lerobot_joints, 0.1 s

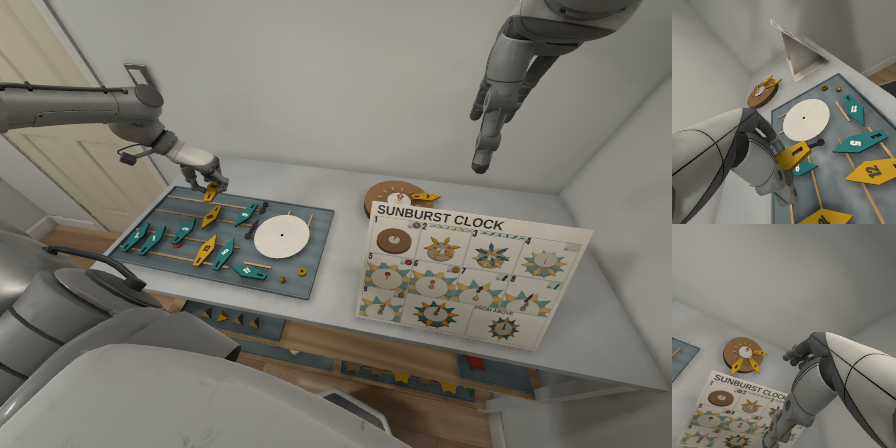R joints 117 48 -65 112 -89 98 -90, 449 3 1325, 0 0 -100, 100 0 0, 104, tips 9 -10 133, 25 112 135, 7 113 135, -11 113 131. L joints 11 105 -31 96 142 -55 -80, 447 588 1001, 1 1 -100, -47 88 1, 16, tips 16 -28 122, 18 -73 123, 7 -48 70, -11 -45 63. Torso joints 782. Base. Head 26 49. Camera 124 38 1477, 59 29 -76, 44 -90 0
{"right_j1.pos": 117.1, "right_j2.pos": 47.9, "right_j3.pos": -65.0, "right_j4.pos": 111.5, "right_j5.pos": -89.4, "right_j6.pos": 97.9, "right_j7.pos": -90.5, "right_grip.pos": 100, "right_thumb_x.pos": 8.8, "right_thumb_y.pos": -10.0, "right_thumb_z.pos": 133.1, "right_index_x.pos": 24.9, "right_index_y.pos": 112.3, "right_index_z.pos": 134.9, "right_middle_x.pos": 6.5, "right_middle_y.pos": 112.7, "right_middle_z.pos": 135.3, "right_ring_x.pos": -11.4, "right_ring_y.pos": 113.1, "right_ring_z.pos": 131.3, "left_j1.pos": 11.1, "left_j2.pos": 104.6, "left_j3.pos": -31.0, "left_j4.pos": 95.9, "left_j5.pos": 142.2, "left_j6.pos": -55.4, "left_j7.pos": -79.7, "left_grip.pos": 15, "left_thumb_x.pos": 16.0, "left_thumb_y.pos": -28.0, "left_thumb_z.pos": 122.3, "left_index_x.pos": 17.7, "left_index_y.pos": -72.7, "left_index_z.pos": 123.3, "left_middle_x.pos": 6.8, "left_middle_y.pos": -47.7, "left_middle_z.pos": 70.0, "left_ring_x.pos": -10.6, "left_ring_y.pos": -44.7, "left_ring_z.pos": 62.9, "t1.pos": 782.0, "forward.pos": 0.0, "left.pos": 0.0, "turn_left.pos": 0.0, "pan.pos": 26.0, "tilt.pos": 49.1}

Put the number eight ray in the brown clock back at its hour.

{"right_j1.pos": 117.0, "right_j2.pos": 48.0, "right_j3.pos": -65.0, "right_j4.pos": 111.8, "right_j5.pos": -89.5, "right_j6.pos": 97.8, "right_j7.pos": -90.4, "right_grip.pos": 100, "right_thumb_x.pos": 8.8, "right_thumb_y.pos": -9.9, "right_thumb_z.pos": 133.1, "right_index_x.pos": 24.9, "right_index_y.pos": 112.2, "right_index_z.pos": 134.9, "right_middle_x.pos": 6.5, "right_middle_y.pos": 112.7, "right_middle_z.pos": 135.4, "right_ring_x.pos": -11.4, "right_ring_y.pos": 113.0, "right_ring_z.pos": 131.4, "left_j1.pos": 22.1, "left_j2.pos": 99.4, "left_j3.pos": -34.5, "left_j4.pos": 97.1, "left_j5.pos": 130.4, "left_j6.pos": -52.5, "left_j7.pos": -62.0, "left_grip.pos": 1, "left_thumb_x.pos": 15.9, "left_thumb_y.pos": -32.8, "left_thumb_z.pos": 121.3, "left_index_x.pos": 18.4, "left_index_y.pos": -68.1, "left_index_z.pos": 121.7, "left_middle_x.pos": 6.8, "left_middle_y.pos": -47.6, "left_middle_z.pos": 70.0, "left_ring_x.pos": -10.5, "left_ring_y.pos": -44.6, "left_ring_z.pos": 63.0, "t1.pos": 783.6, "forward.pos": -0.1, "left.pos": 0.1, "turn_left.pos": 0.0, "pan.pos": 26.0, "tilt.pos": 49.1}
